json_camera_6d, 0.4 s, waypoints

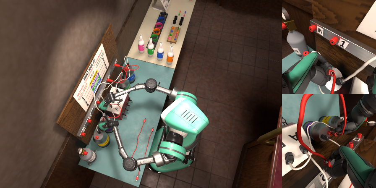R -342 84 1675, -49 -22 85, -27 96 9, 5, tips 15 34 124, 15 62 125, 7 45 62, -10 43 56, -22 42 51. L -338 235 1669, -16 -25 95, 81 -59 -2, 4, tips 2 -30 123, 18 -53 125, 7 -45 62, -10 -43 56, -22 -42 51. Base. Camera 1857, -4 -45 -89
{"right": {"position": [-0.342, 0.084, 1.675], "rotation": [0.831, 0.182, 0.526, -0.267, 0.959, 0.090], "gripper": 0.005, "thumb": [0.015, 0.034, 0.124], "index": [0.015, 0.062, 0.125], "middle": [0.007, 0.045, 0.062], "ring": [-0.010, 0.043, 0.056], "little": [-0.022, 0.042, 0.051]}, "left": {"position": [-0.338, 0.235, 1.669], "rotation": [-0.565, -0.770, -0.297, 0.809, -0.587, -0.019], "gripper": 0.004, "thumb": [0.002, -0.030, 0.123], "index": [0.018, -0.053, 0.125], "middle": [0.007, -0.045, 0.062], "ring": [-0.010, -0.043, 0.056], "little": [-0.022, -0.042, 0.051]}, "base": [0.000, 0.000, 0.000]}

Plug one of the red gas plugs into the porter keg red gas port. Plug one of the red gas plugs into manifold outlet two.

{"right": {"position": [-0.344, 0.084, 1.675], "rotation": [0.831, 0.182, 0.525, -0.268, 0.959, 0.090], "gripper": 0.000, "thumb": [0.019, 0.068, 0.107], "index": [0.022, 0.029, 0.108], "middle": [0.007, 0.045, 0.062], "ring": [-0.011, 0.043, 0.056], "little": [-0.021, 0.041, 0.051]}, "left": {"position": [-0.339, 0.239, 1.677], "rotation": [-0.571, -0.769, -0.288, 0.806, -0.591, -0.020], "gripper": 0.000, "thumb": [0.018, -0.070, 0.106], "index": [0.024, -0.018, 0.105], "middle": [0.007, -0.045, 0.063], "ring": [-0.010, -0.043, 0.056], "little": [-0.022, -0.042, 0.051]}, "base": [0.000, 0.000, 0.000]}
